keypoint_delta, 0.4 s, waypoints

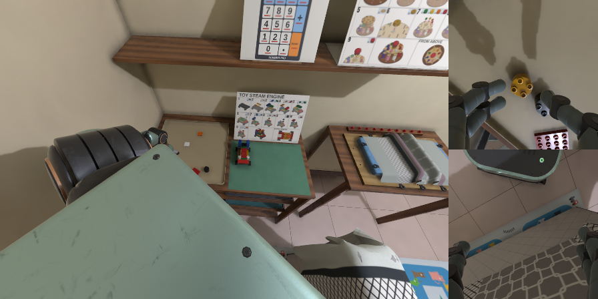R 276 997 -264, 0 100 0, 48 0 87, 126, tips 0 -75 146, 12 74 147, -12 74 147. L -305 829 476, 1 100 0, 75 0 67, 41, tips 0 30 145, 12 -29 146, -12 -29 146. Base. Head 44 56. Camera 1685, 0 83 56, 100 0 0

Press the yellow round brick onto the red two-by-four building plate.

R500500500t500500500i500500500m500500500 L502529499500501504494500497t500500500i500500500m500500500 B500500500 E499500
